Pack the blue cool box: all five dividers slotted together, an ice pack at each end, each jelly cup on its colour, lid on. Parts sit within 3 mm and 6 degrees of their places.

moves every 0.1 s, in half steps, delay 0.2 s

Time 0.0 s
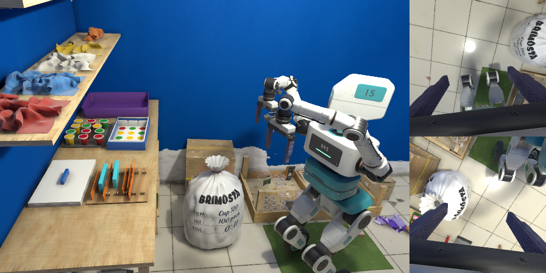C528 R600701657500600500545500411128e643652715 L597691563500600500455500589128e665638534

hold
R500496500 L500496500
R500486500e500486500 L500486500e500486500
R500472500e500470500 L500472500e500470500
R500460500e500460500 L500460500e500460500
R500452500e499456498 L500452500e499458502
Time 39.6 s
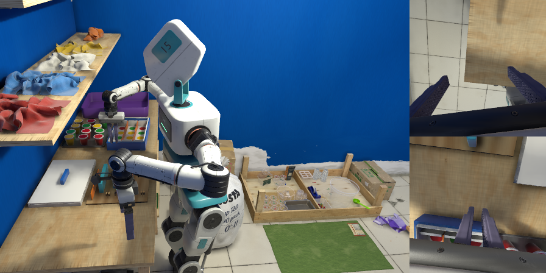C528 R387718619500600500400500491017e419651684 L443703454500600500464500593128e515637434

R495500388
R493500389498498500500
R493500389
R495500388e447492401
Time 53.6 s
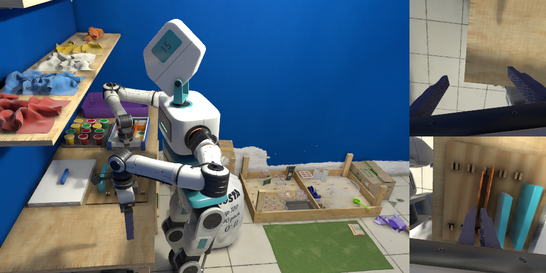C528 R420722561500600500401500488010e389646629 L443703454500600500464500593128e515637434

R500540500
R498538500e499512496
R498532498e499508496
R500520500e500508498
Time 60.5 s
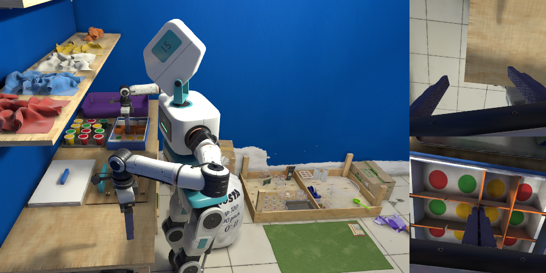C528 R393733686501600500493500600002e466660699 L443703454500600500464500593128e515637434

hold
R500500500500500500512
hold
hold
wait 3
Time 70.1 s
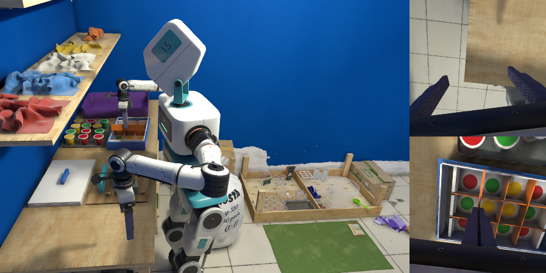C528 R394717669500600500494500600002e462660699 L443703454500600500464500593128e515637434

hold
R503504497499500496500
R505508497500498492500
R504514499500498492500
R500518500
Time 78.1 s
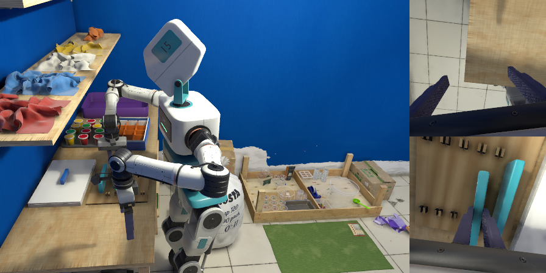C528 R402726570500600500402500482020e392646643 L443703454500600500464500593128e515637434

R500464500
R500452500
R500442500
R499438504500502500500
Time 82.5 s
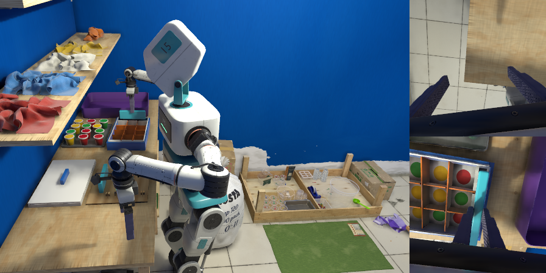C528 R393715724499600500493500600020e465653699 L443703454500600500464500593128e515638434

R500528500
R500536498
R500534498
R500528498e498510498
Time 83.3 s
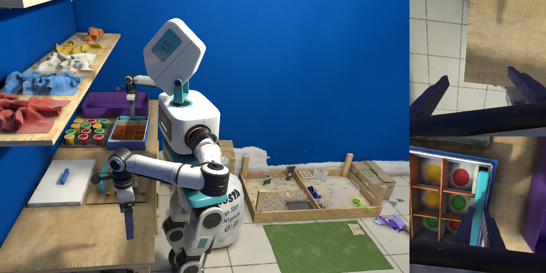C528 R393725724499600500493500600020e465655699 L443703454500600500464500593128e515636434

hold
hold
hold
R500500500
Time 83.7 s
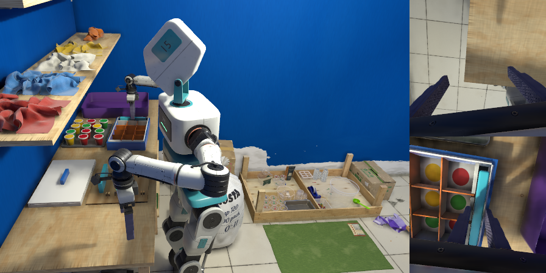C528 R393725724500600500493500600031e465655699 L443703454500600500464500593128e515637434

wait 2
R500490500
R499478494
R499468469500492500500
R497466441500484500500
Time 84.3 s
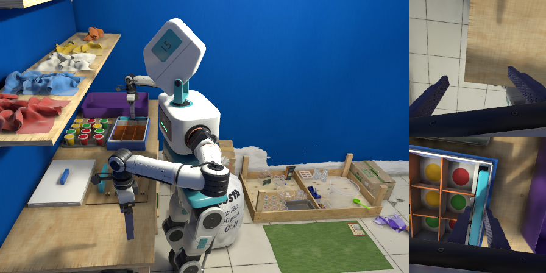C528 R393724724500600500493500600031e465655699 L443703454500600500464500593128e515637434

R496478417500478500500
R494492401500472500500e508504500
R495498395498470498500e500506500
R494500393498470498500e492504500
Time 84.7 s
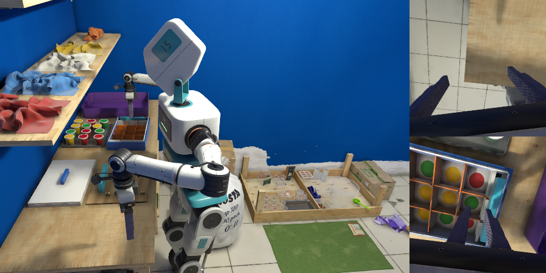C528 R393718710499600501480499598031e468654699 L443703454500600500464500593128e515637434

R494500393498470500500e484500500
R495502395498470500500e475496499
R495500395498470500500e467500497
R495500395500470500500
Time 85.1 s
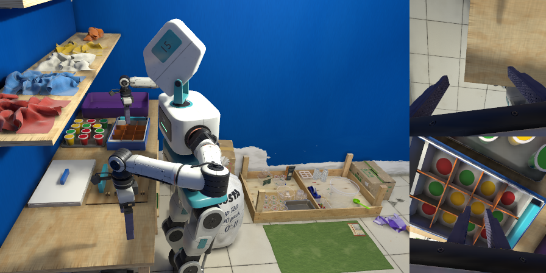C528 R391718686499600500458499591031e465654699 L443703454500600500464500593128e515637434

R493500395500470500500
R493500395498470498500
R495500395498470498500
R497500394498470500500
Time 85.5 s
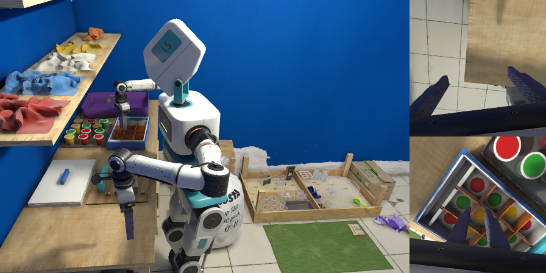C528 R390718663499600501438499579031e454653699 L443703454500600500464500593128e515637434

R497500394498470500500
R497500394500470498500
R497500394500470498500
R497500394498470500500
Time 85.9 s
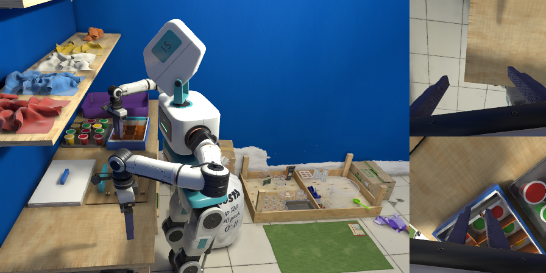C528 R389718640500600500422499562031e437652694 L443703454500600500464500593128e515637434

R499500394498470500500
R499500396498470500500e415492439 Le500502500
R499500396498470500500e419488432
R501498395498470500500
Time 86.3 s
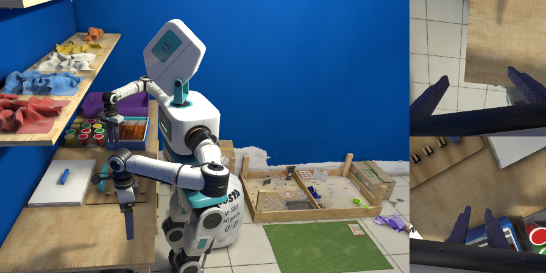C528 R388718616500600500410500543031e417652682 L443703454500600500464500593128e515637434

R503500395500470500500
R503500395500470500500
R503500393498470500500
R503500393498470500500e451494409
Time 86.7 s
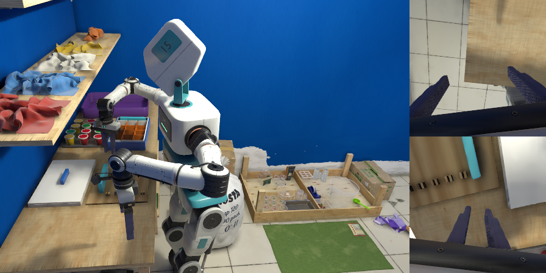C528 R388718593500600501402500521031e401650664 L443703454500600500464500593128e515637434

R503500395498470500500e459490401
R504502401498472500500e468498405
R503510421498478500500
R501518449498484500500
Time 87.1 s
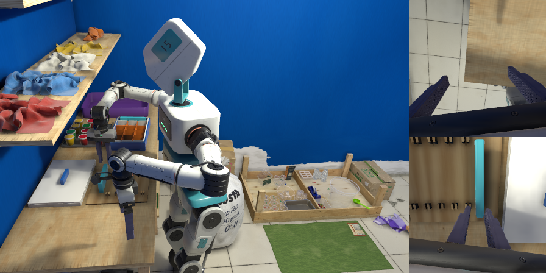C528 R389719570500600501400500498031e391650642 L443703454500600500464500593128e515637434

R501518477
R500506492498498500500
hold
hold
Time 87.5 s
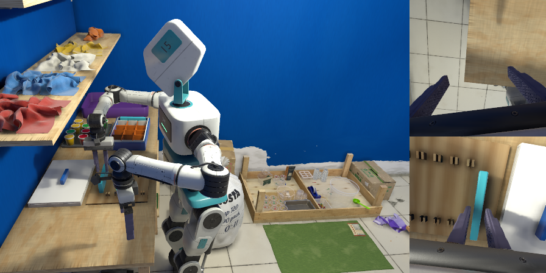C528 R389721560500600500401500489031e389651635 L443703454500600500464500593128e515637434

hold
hold
R498510502
R499520504
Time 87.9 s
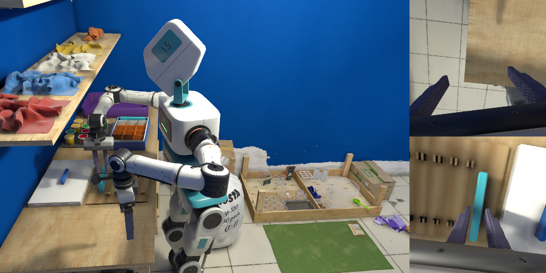C528 R389721560500600500401500488031e389651636 L443703454500600500464500593128e515637434

R500524502
R500522500
hold
R500504500
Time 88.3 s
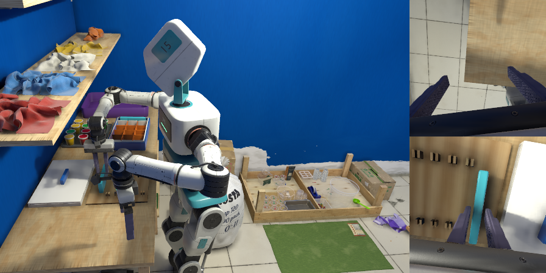C528 R389726561500600500401500489031e390653636 L443703454500600500464500593128e515637434

R500500500500500500470
hold
hold
hold
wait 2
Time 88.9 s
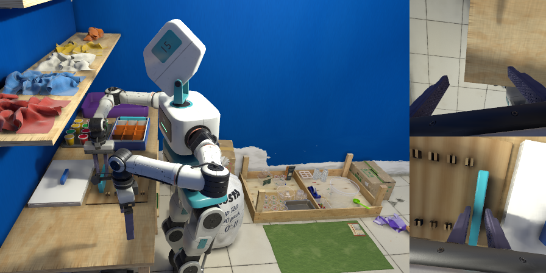C528 R389726561500600500401500489023e390654636 L443703454500600500464500593128e515637434

hold
hold
R500482500
R500462502500498500500
R500442508500490500500
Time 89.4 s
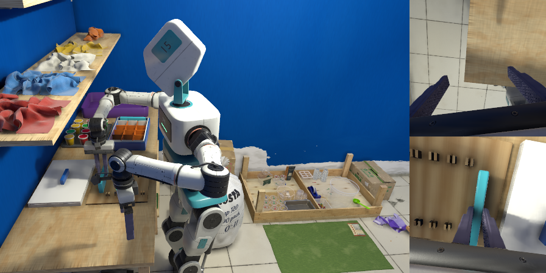C528 R389725561500600500401500488020e390653636 L443703454500600500464500593128e515637434

R500432518500480500500
R498434537500472500500
R496446556502468500500
R495462569502464500500
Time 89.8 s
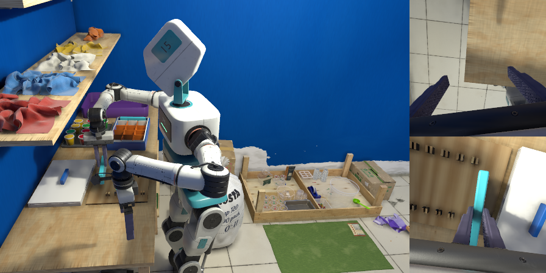C528 R389712565500600500403500475020e391647641 L443703454500600500464500593128e515637434

R496474575500464500500
R497484577500464500500
R496492581502464500500e534500570
R496498581502464500500e541498573
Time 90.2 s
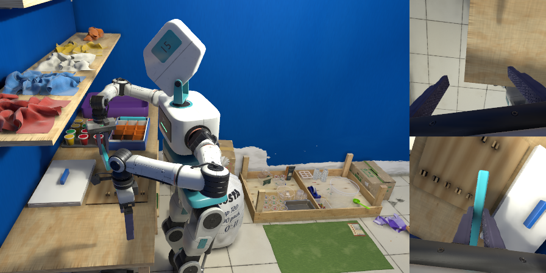C528 R388705581500600500414499450020e396646656 L443703454500600500464500593128e515637434

R495498579500464500500
R497498579500464500500
R498498580502464500500
R498500580502464500500
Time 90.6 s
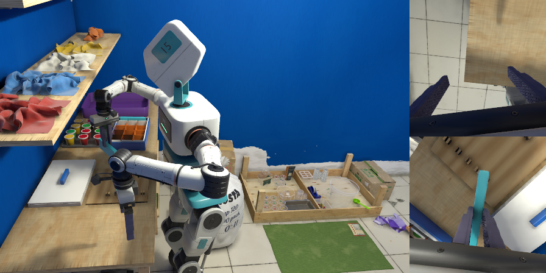C528 R387705599500600499430499428020e406647671 L443703454500600500464500593128e515638434

R500500580502464500500
R502500580502464500500
R504500581500464500500
R508498580500464500500
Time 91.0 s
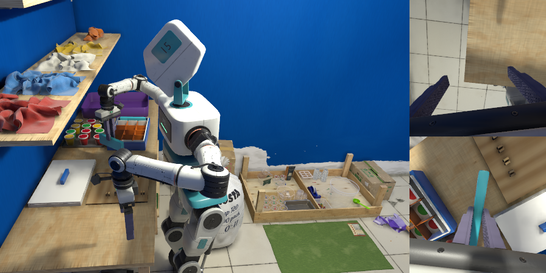C528 R387705617500600500453500412020e419650684 L443703454500600500464500593128e515638434

R512498579502464500500
R517498576502464500500
R525500574500464500500
R537502572500464500500
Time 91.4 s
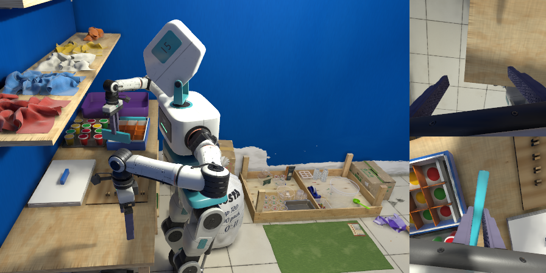C528 R390705634500600500478500402020e435652693 L443703454500600500464500593128e515638434

R543504564502466500500
R532516544502472500500
R517526523502482500500
R506520509502490500500
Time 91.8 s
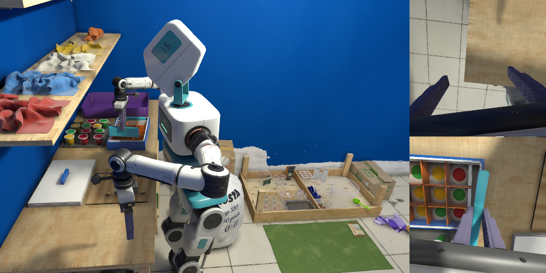C528 R398707647499600500503500400020e451654698 L443703454500600500464500593128e515638434

R500506502500496500500
hold
hold
R498506500500502500500
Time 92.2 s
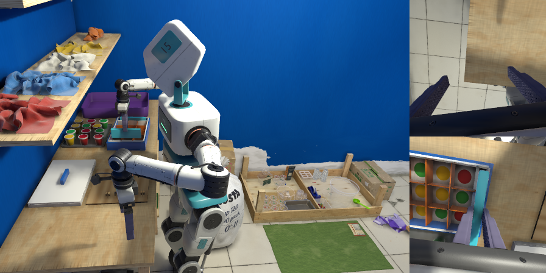C528 R399710648500600500507500400020e453654698 L443703454500600500464500593128e515638434

R496514501500502498500
R498518500500502498500
R500518500
R500514498
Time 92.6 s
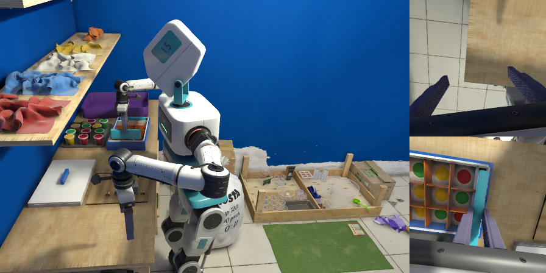C528 R398712649501600500506500400020e453653698 L443703454500600500464500593128e515638434

R499510494
R501514494
R502520498
R500528500
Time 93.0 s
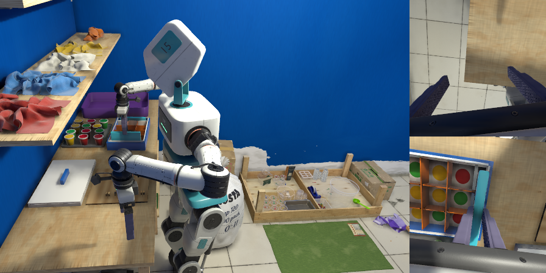C528 R398716648501600500506500400020e453653698 L443703454500600500464500593128e515638434

R500534500
R500534502
R500526502
R500516500
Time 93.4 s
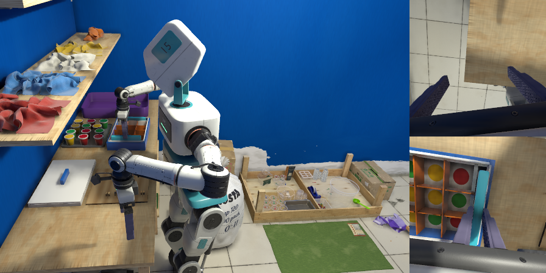C528 R398723648501600500506500400020e453653698 L443703454500600500464500593128e515638434

R500510500500500500511
hold
hold
hold
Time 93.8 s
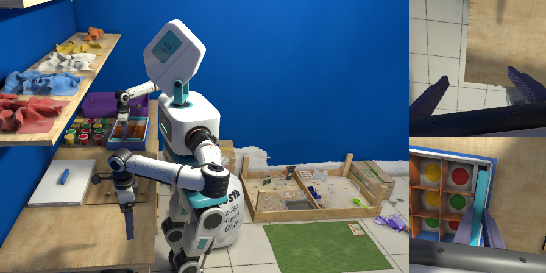C528 R398725648500600500506500400020e453652698 L443703454500600500464500593128e515638434

hold
hold
R500486500e502508500 Le500498500
R498470500500502500500
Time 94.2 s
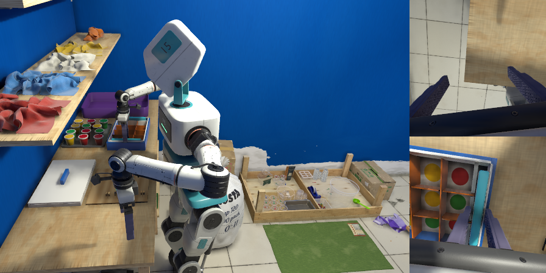C528 R398726648501600500506500400031e453652698 L443703454500600500464500593128e515638434

R490464502500510500500
R482464504500520500500
R476474503500530500500
R473486506500536500539
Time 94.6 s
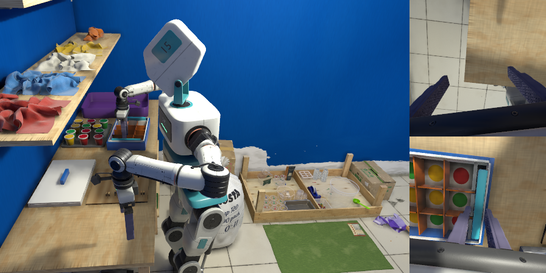C528 R396718648501600500498500400031e452653698 L443703454500600500464500593128e515637434

R471494507500536500500
R471498507500536500500
R471500507500538500500
R471500507500538500500
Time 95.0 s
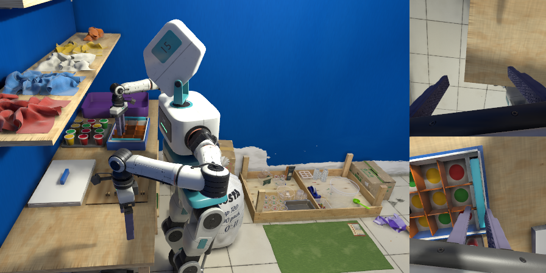C528 R390716650501600499471500404031e448653697 L443703454500600500464500593128e515637434

R471500507500536502500
R471500507502536502500
R471500507500538500500
R471500507500538500500
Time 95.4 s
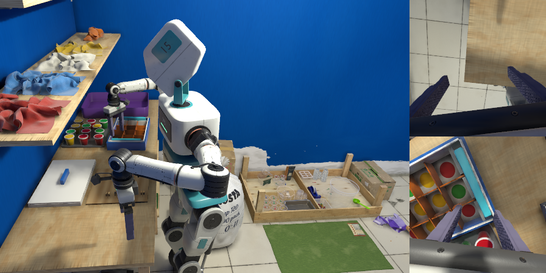C528 R384717651500600500445500416070e444653696 L443703454500600500464500593128e515637434

R471500507500536500500
R471500507500536502500
R471500507500538502500
R471500507500538500500
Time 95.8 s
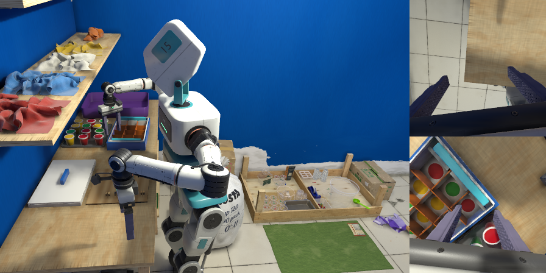C528 R377717653500600500424500435070e439652695 L443703454500600500464500593128e515637434

R469500507500536500500
R469500507500536500500
R471498507500538502500
R473500506500538502500
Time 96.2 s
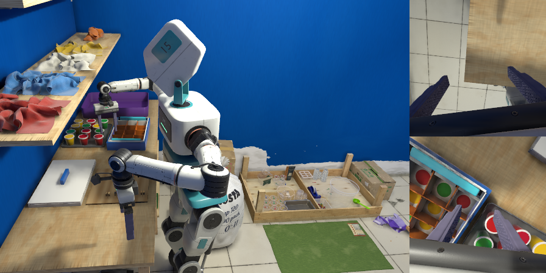C528 R370717655501600499409500460070e435652693 L443703454500600500464500593128e515637434

R471500507500536500500
R469500507500536500500
R471502507502536500500
R473504506502536500500
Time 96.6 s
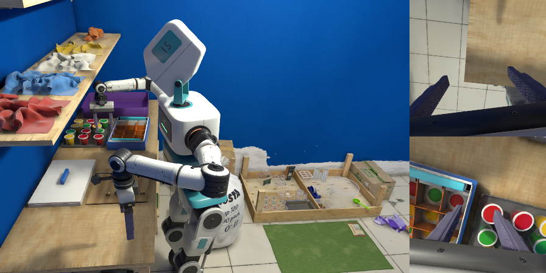C528 R364716656500600499401500487070e430653691 L443703454500600500464500593128e515637434

R473508506500538502500e484496491
R473512506500538502500e486494491
R477516507500536500500e486498493
R482522504500536500500e488500492 Le500500502
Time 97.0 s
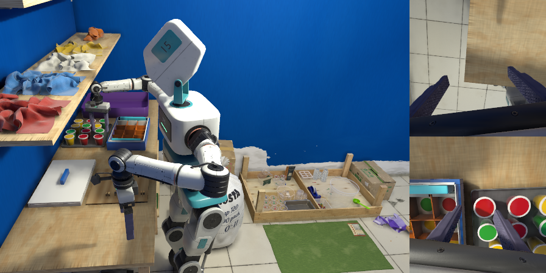C528 R358718657500600500401500516070e426652689 L443703454500600500464500593128e515636433

R490520502500530502500
R494514501500522502500
R498510500500512500500
hold
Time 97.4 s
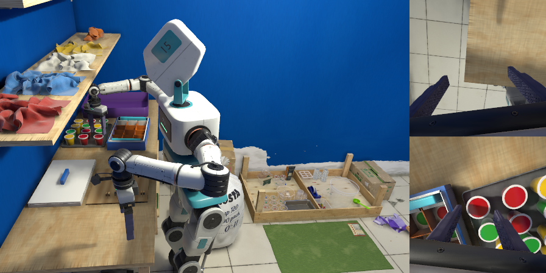C528 R355722658500600500407500538070e425652688 L443703454500600500464500593128e515637434

hold
hold
R502510502500500500497
R503522503
R503528503
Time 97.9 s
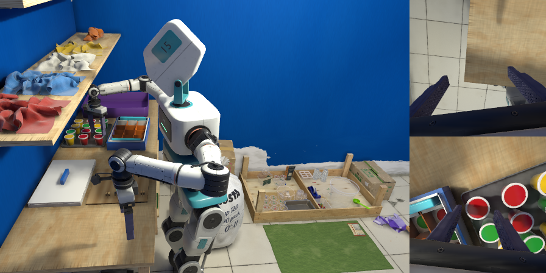C528 R355723658500600500408500539070e424652687 L443703454500600500464500593128e515636434

R500526500
R500516500
R500506500500500500497
hold
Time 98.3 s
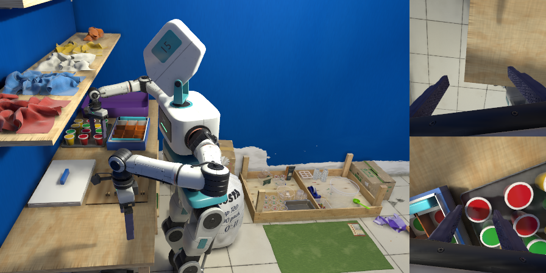C528 R356728658500600500408500539067e424653687 L443703454500600500464500593128e515636434

R500500500500500500497
hold
R500500500500500500497
hold
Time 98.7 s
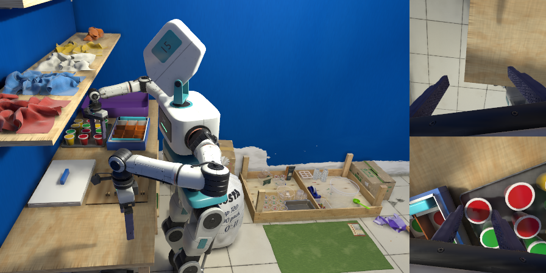C528 R356729659500600500408500539061e424653687 L443703454500600500464500593128e515636434

R500500500500500500497
hold
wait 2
R500484500
R500464500500500500497
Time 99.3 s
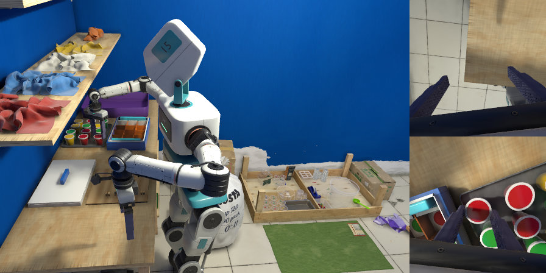C528 R356729659500600500408500539056e424653687 L443703454500600500464500593128e515636434

R500444500
R504430499
R518428500500510500500
R536436504500520500500
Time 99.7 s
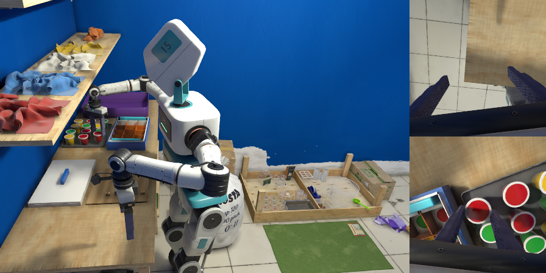C528 R356720659500600500408500539055e425652688 L443703454500600500464500593128e515636434

R559458507500528500500
R576478508500534500500
R584494510500536498500
R582502508500536498500
